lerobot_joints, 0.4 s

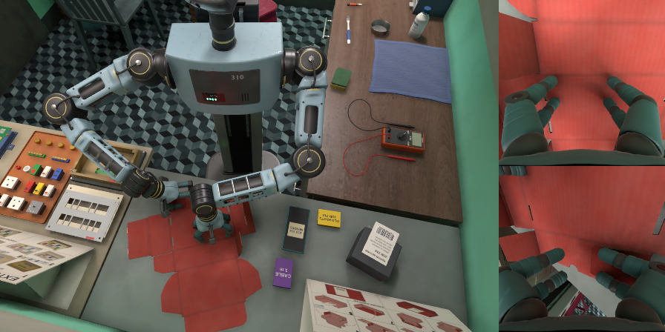R joints 58 69 -87 120 -85 55 -64, 338 -154 820, -12 51 -85, 22 -82 -53, 39, tips 19 -28 113, 19 27 111, -19 27 111, -19 -28 113. L joints 67 5 -87 80 -120 86 0, 455 -51 820, 13 3 -99, 24 -97 0, 69, tips 19 43 131, 19 -42 131, -19 -43 131, -19 42 132. Torso joints 686. Base. Camera 748 105 1834, -47 -4 -88, -3 100 -3
{"right_j1.pos": 57.6, "right_j2.pos": 69.2, "right_j3.pos": -86.9, "right_j4.pos": 119.7, "right_j5.pos": -84.7, "right_j6.pos": 54.5, "right_j7.pos": -64.2, "right_grip.pos": 35, "right_thumb_x.pos": 18.6, "right_thumb_y.pos": -28.3, "right_thumb_z.pos": 112.6, "right_index_x.pos": 18.6, "right_index_y.pos": 27.0, "right_index_z.pos": 111.4, "right_middle_x.pos": -18.6, "right_middle_y.pos": 26.9, "right_middle_z.pos": 111.2, "right_ring_x.pos": -18.6, "right_ring_y.pos": -28.4, "right_ring_z.pos": 112.8, "left_j1.pos": 66.9, "left_j2.pos": 4.6, "left_j3.pos": -87.4, "left_j4.pos": 79.6, "left_j5.pos": -120.4, "left_j6.pos": 86.3, "left_j7.pos": -0.2, "left_grip.pos": 62, "left_thumb_x.pos": 18.6, "left_thumb_y.pos": 43.2, "left_thumb_z.pos": 131.1, "left_index_x.pos": 18.6, "left_index_y.pos": -42.3, "left_index_z.pos": 131.1, "left_middle_x.pos": -18.6, "left_middle_y.pos": -42.7, "left_middle_z.pos": 131.2, "left_ring_x.pos": -18.6, "left_ring_y.pos": 42.3, "left_ring_z.pos": 131.5, "t1.pos": 686.4, "forward.pos": 0.0, "left.pos": 0.0, "turn_left.pos": 0.0}

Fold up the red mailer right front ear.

{"right_j1.pos": 62.3, "right_j2.pos": 73.3, "right_j3.pos": -82.3, "right_j4.pos": 121.6, "right_j5.pos": -78.2, "right_j6.pos": 61.8, "right_j7.pos": -65.2, "right_grip.pos": 37, "right_thumb_x.pos": 18.6, "right_thumb_y.pos": -28.5, "right_thumb_z.pos": 112.6, "right_index_x.pos": 18.6, "right_index_y.pos": 29.2, "right_index_z.pos": 113.5, "right_middle_x.pos": -18.6, "right_middle_y.pos": 30.7, "right_middle_z.pos": 114.2, "right_ring_x.pos": -18.6, "right_ring_y.pos": -29.1, "right_ring_z.pos": 112.8, "left_j1.pos": 66.4, "left_j2.pos": 4.1, "left_j3.pos": -88.3, "left_j4.pos": 78.9, "left_j5.pos": -121.2, "left_j6.pos": 85.7, "left_j7.pos": 0.3, "left_grip.pos": 62, "left_thumb_x.pos": 18.6, "left_thumb_y.pos": 43.1, "left_thumb_z.pos": 130.9, "left_index_x.pos": 18.6, "left_index_y.pos": -42.6, "left_index_z.pos": 131.1, "left_middle_x.pos": -18.6, "left_middle_y.pos": -44.8, "left_middle_z.pos": 131.7, "left_ring_x.pos": -18.6, "left_ring_y.pos": 49.9, "left_ring_z.pos": 131.4, "t1.pos": 685.4, "forward.pos": 0.0, "left.pos": 0.1, "turn_left.pos": 0.0}
